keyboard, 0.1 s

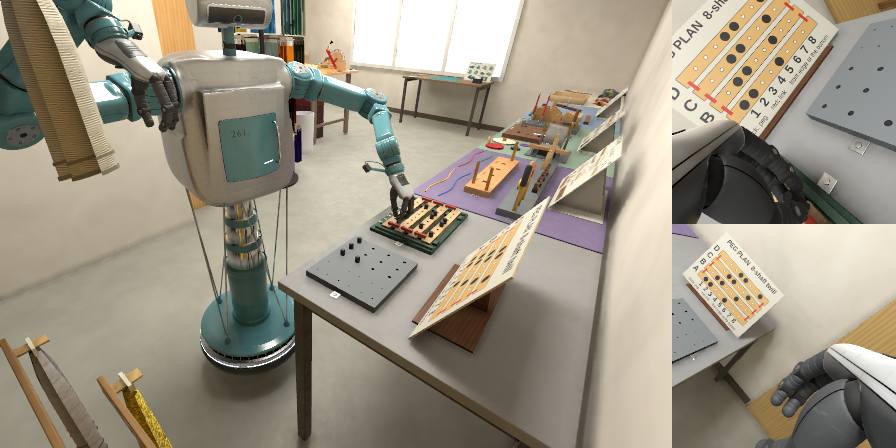R -328 163 638, 0 100 0, 88 0 -47, 33, tips 15 23 124, 24 71 125, 6 70 125. L 231 527 977, 0 100 0, -57 0 82, 7, tips 15 -35 124, 24 -57 125, 7 -58 125. Base. Camera 595, 2 50 86, 100 -4 0

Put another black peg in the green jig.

R> x1 L> d14 w17 x7
